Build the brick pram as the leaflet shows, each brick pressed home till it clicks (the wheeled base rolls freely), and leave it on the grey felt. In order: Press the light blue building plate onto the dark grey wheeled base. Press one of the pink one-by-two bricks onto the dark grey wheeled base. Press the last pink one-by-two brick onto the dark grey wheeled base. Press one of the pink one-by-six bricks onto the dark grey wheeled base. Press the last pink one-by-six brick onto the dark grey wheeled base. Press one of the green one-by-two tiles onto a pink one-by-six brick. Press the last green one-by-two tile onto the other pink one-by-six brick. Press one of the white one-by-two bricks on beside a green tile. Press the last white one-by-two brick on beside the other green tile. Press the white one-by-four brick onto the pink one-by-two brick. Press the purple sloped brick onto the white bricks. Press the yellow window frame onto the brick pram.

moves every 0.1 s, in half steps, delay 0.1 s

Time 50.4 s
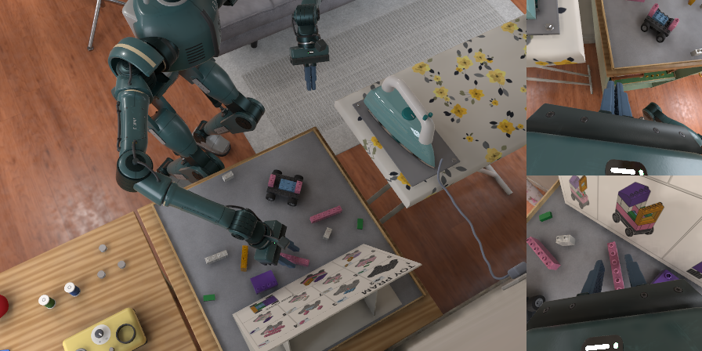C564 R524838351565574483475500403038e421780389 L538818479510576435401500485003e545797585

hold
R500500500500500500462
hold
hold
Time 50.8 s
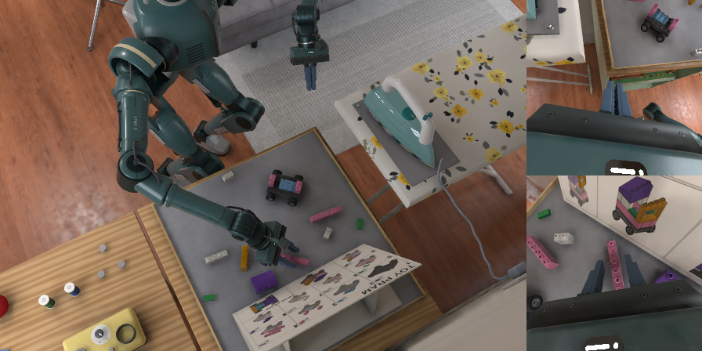C564 R524839351565574483475500403032e421781389 L538818479510576435401500485003e545797585

hold
hold
hold
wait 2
R500472500
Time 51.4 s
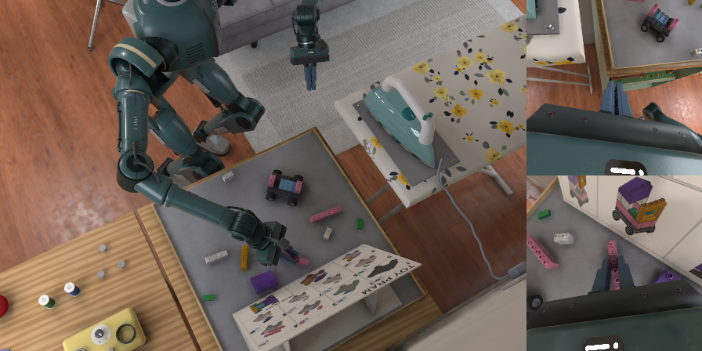C564 R524839351565574483475500403015e421781389 L538818479510576435401500485003e545797585

R498442502
R499426515 L500500500
R497430531e480464502
R494444557
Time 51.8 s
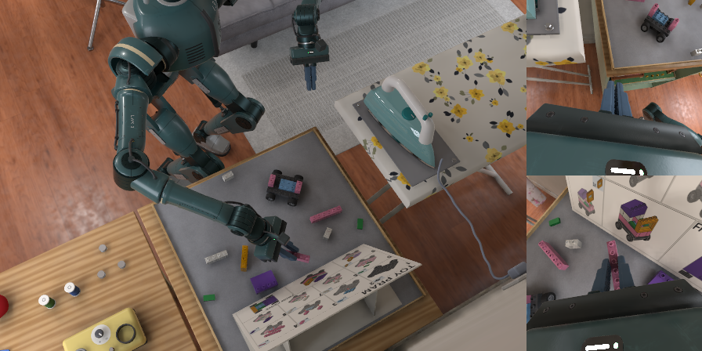C564 R524829352565574483475500403015e419777389 L538818479510576435401500485003e545797585

R490462580
R489482592
R488494597
R488500597
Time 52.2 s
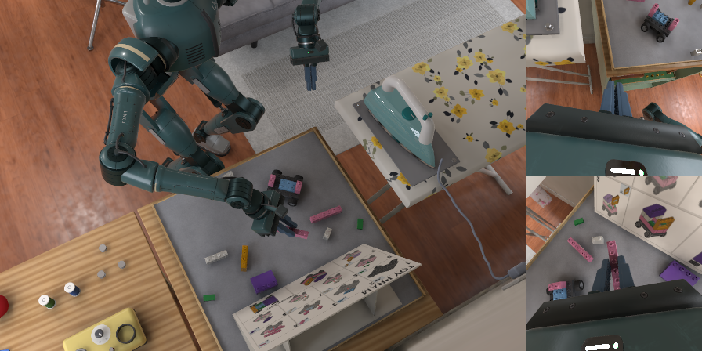C564 R522820367565574483474500403015e413771390 L538818479510576435401500485003e545798585

R488500599
R488502597502502500500e497488503
R489504590
R493510571
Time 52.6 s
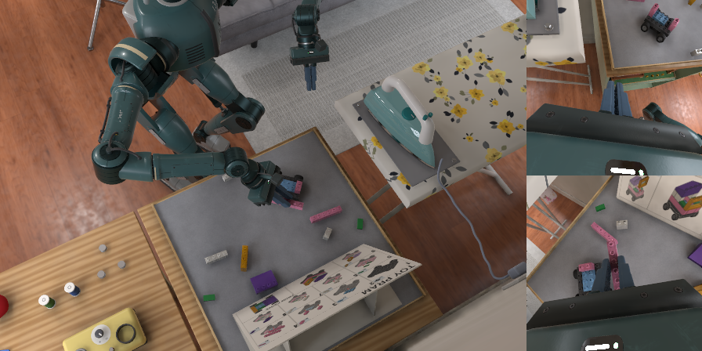C564 R519820388565574482474500403015e410769390 L538818479510576435401500485003e545798585

R496516548
R497514525
hold
hold
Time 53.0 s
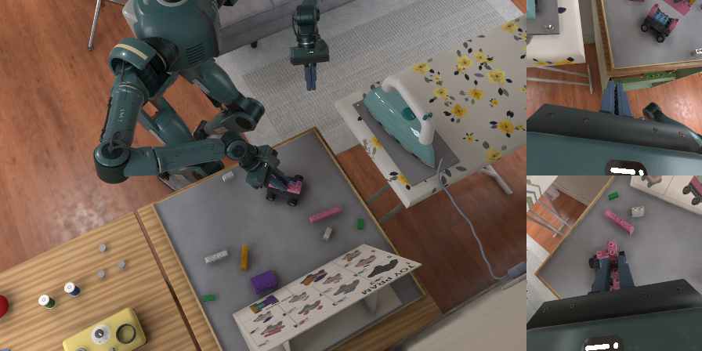C564 R518822399565574482473500404015e411769390 L538818479510576435401500485003e545798585

hold
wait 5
R501508496498498502500
R501516494
R501522496
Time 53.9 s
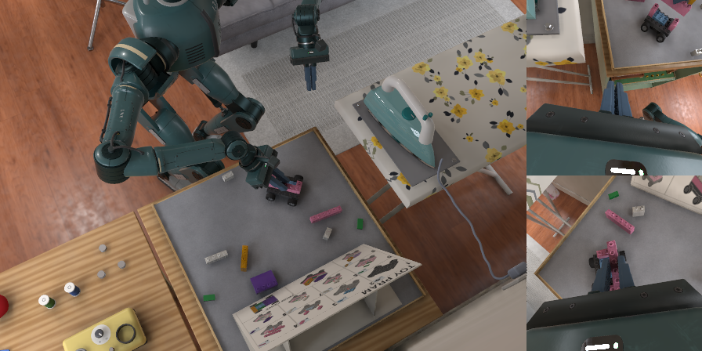C564 R518823399565574483474500403015e411769390 L538818479510576435401500485003e545798585

R500524500
R500520502
R500514502
hold
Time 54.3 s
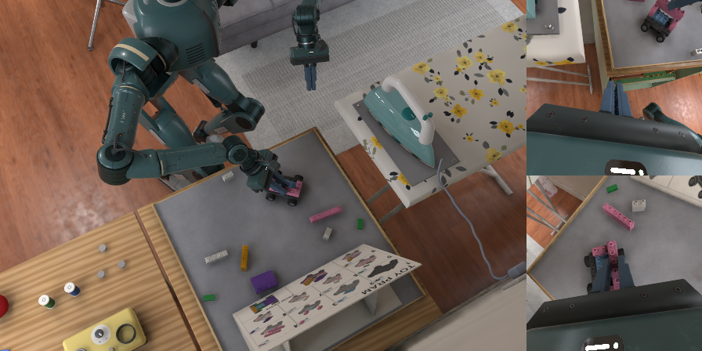C564 R518828399564575483474500403015e412771390 L538818479510576435401500485003e545798585

R500502500
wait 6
R500502502
hold
R500504502
